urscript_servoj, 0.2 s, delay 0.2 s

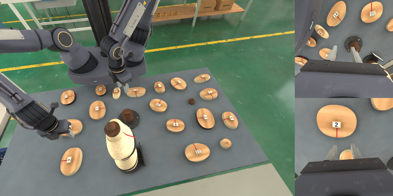R joints 31 52 37 103 -67 54 45, 466 -221 61, 0 0 -100, -1 100 0, 45. L joints -13 24 19 127 -35 47 4, 315 84 181, 0 1 -100, 82 57 0, 44. Torso joints 588. Base. Camera 761 137 691, -58 9 -81, 17 99 -2
servoj([0.5476, 0.9052, 0.6506, 1.7946, -1.1691, 0.9433, 0.7909]) # right
rq_move(151) # right
servoj([-0.2210, 0.4262, 0.3325, 2.2088, -0.6146, 0.8239, 0.0629]) # left
rq_move(152) # left
set_torso([0.588])
set_base([0.000, 0.000, 0.0000])

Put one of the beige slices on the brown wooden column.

servoj([0.5761, 0.9065, 0.6385, 1.7763, -1.1694, 0.9335, 0.7464]) # right
servoj([-0.4400, 0.7889, 0.3070, 2.0857, -0.8131, 0.6963, 0.1566]) # left
set_base([0.000, 0.000, 0.0005])
